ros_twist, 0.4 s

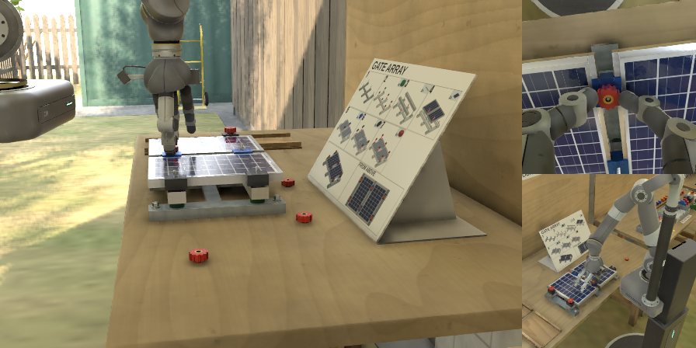R 345 186 100, 0 0 -100, -2 100 0, 22, tips 0 -24 176, 30 119 161, 0 21 177, -30 119 162. Base. Camera 555 -1069 348, -2 97 -25, 100 1 -1

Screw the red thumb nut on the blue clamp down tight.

twist: {linear: {x: 0.002, y: -0.002, z: -0.004}, angular: {x: 0.00, y: 0.00, z: -1.04}}
gripper: {position: 0.006}
thumb: {thumb_x: 0.000, thumb_y: 0.021, thumb_z: -0.009}
index: {index_x: 0.000, index_y: -0.028, index_z: 0.019}
middle: {middle_x: 0.000, middle_y: -0.030, middle_z: -0.013}
ring: {ring_x: 0.000, ring_y: -0.026, ring_z: 0.017}
cmd_vel: {linear: {x: 0.000, y: 0.000}, angular: {z: 0.000}}
